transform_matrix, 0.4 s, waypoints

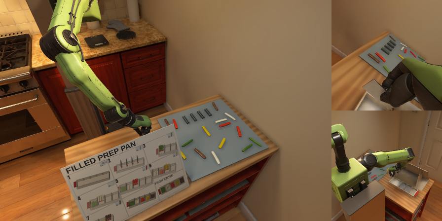R 203 -550 122, -4 2 -100, 98 22 -4, 0, tips 15 39 124, 24 53 126, 6 53 125, -10 42 57. Base. Camera 153 -1145 830, 20 69 -69, 96 -29 -1
matrix: -0.215 0.976 -0.044 0.203 0.976 0.216 0.018 -0.550 0.028 -0.039 -0.999 0.122; gripper: 0.000; thumb: 0.015 0.039 0.124; index: 0.024 0.053 0.126; middle: 0.006 0.053 0.125; ring: -0.010 0.042 0.057
base: 0.000 0.000 0.000

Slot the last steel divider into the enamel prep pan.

matrix: -0.216 0.975 -0.042 0.202 0.976 0.217 0.018 -0.551 0.027 -0.037 -0.999 0.123; thumb: 0.016 0.047 0.121; index: 0.023 0.048 0.124; middle: 0.006 0.048 0.123
base: -0.047 0.000 -0.001
